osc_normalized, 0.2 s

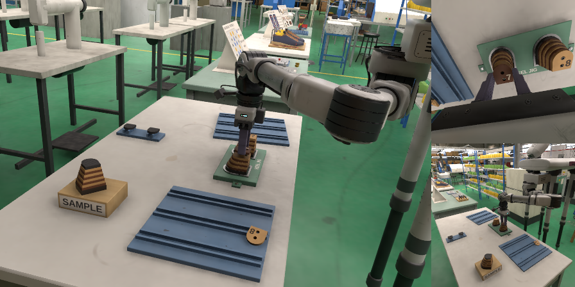R 576 93 87, 0 0 -100, 11 -99 0, 39. Base. Camera 345 1025 494, 29 -87 -39, -93 -35 8

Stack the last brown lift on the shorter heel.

[0.001, 0.000, -0.030, 0.000, 0.000, 0.000, 0.44, 0.000, 0.000, 0.000]
